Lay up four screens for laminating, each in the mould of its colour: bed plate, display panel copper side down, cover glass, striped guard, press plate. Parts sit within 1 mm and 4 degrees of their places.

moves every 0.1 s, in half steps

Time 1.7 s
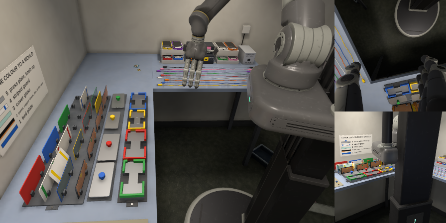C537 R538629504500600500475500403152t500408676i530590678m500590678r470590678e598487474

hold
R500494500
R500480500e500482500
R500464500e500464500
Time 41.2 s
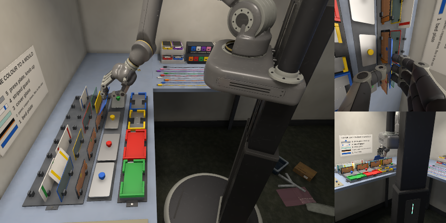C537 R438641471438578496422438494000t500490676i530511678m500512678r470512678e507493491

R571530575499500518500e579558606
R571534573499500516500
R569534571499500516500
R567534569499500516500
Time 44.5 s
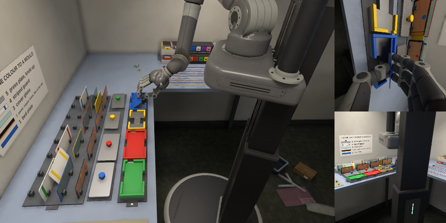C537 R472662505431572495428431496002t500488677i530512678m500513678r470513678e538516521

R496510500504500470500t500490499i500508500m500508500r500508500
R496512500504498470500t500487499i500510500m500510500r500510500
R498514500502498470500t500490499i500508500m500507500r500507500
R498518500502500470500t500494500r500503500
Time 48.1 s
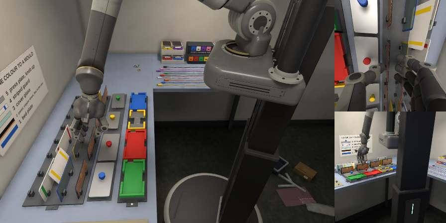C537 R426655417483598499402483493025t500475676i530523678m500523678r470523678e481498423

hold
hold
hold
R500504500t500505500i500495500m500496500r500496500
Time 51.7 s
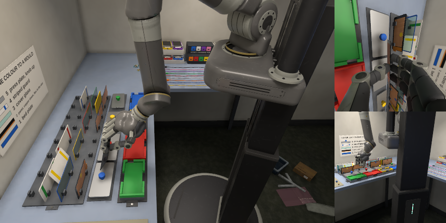C537 R453651396435576495424435495000t500488675i530507678m500509678r470509678e491499390

R574516447499500536500
R574516447498500534500
R572518449498500532500
R572520453498500528500
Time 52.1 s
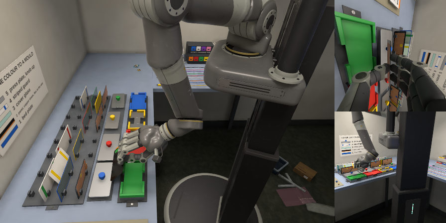C537 R469654385419558494442419496000t500488675i530507678m500509678r470510678e496519370

R567522461499500520500
R560522468499500514500
R546518477499500510500
R531512486500500506500
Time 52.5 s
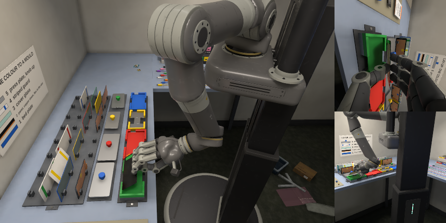C537 R480658379414550494450413496000t500488675i530507678m500509678r470510678e507533357

R517506491
hold
hold
hold
hold
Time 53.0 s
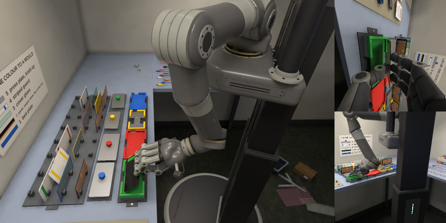C537 R482658378413549494451413496000t500488675i530507678m500509678r470510678e509535355

R498510500496502500500
R496518500494504500500
R496518502
R496516500
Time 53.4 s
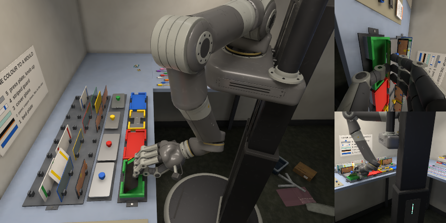C537 R481662378413549494451413499000t500488675i530507678m500509678r470510678e508538355

R496512500
R494508500
hold
hold
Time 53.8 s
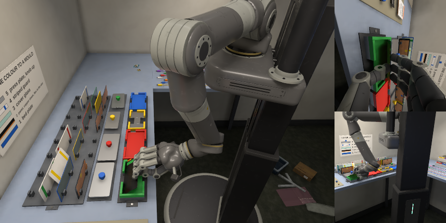C537 R480663378413549494451413499000t500488675i530507678m500509678r470509678e508539356

hold
R498502500501500492500t500506498i500496499m500497499r500497499
R500504500501500484500t500502500i500499500m500499500r500499500
R500504500502500476500t500499500i500501500m500501500r500501500
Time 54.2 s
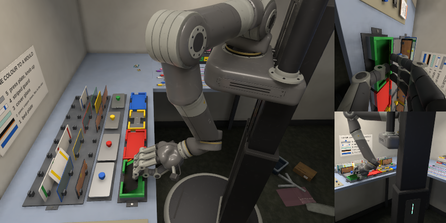C537 R481664378417556494444417499000t500487676i530508678m500509678r470510678e505536358

R498504500502498468500t500498500i500502500m500502500r500502500
R494502500503498462500t500497500i500503500m500504500r500504500
R494502502505498460500t500496500i500504500m500505500r500505500
R492504499505498460500t500488499i500514499m500512500r500511500
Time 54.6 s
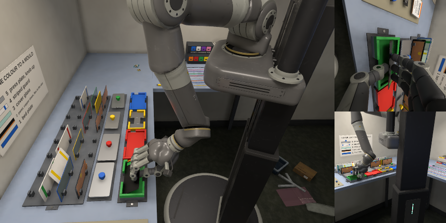C537 R480665378432574495427432497004t500485676i530511678m500512678r470513678e496521370

R494508500503498460500t500489500i500513500
R496512500503498460500i500510500
R500514502505498462500
R504514502502500474500t500494502i500501500
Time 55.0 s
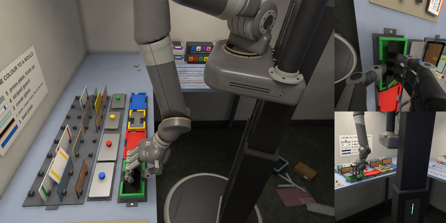C537 R480667378457590497410457494018t500481673i530523678m500522678r470522678e491509382

R508514503501500488500t500491503r500501500
R512512501500500494500t500488504
R512508501t500485505
R512500503500500496500t500482506
